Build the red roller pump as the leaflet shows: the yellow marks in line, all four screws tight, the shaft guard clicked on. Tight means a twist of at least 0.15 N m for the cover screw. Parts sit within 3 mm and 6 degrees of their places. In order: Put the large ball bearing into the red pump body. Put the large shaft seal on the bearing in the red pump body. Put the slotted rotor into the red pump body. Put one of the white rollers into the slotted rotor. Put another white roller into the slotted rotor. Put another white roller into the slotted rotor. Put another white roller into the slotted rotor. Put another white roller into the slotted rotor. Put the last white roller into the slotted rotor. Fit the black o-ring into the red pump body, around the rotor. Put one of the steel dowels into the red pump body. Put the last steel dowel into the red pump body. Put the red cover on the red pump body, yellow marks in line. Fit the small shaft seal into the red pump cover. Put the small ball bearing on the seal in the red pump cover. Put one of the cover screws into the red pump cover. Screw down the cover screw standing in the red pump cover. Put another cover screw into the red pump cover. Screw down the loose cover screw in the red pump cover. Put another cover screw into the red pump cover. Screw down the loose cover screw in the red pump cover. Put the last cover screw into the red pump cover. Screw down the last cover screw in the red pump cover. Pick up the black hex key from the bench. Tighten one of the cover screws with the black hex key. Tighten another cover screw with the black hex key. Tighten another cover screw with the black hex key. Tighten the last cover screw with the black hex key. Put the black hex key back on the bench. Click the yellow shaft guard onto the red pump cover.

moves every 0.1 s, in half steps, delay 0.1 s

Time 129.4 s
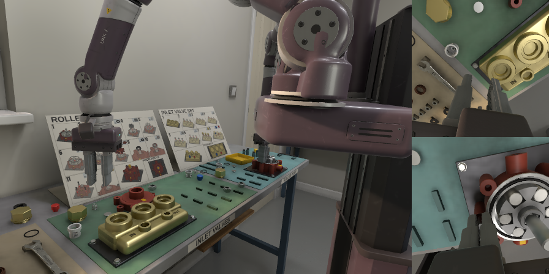C511 R568577519501600499562500579007e568452502 L441556388500600500600500500024e476439377

R502506498
hold
R500502498500500500512
hold
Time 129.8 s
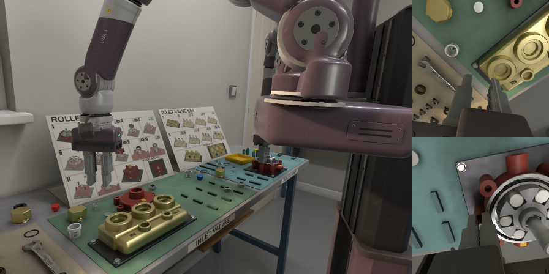C511 R568578519501600499562500579007e568453502 L441556388500600500600500500024e476439377

hold
hold
hold
hold
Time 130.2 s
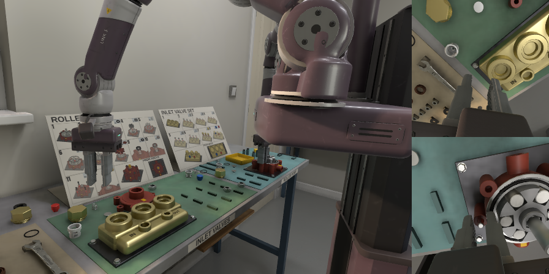C511 R568578519501600499562500579019e568453502 L441556388500600500600500500024e476439377

hold
hold
R503480496 L500498486500496500500
R499460496 L498498473500494500500
R487436496 L495498448500488500500
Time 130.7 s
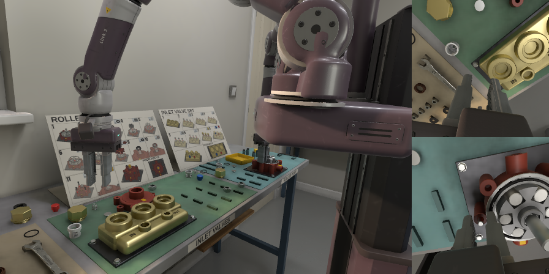C511 R568577519501600499562500579019e568452502 L441556387500600500600500501024e476439376

R466424494500498500540 L490498429500482500500
R432442493500498500540 L489498419500478500500
R402474492498500500535 L489500423500478500500
R386496491 L492500442500484502500
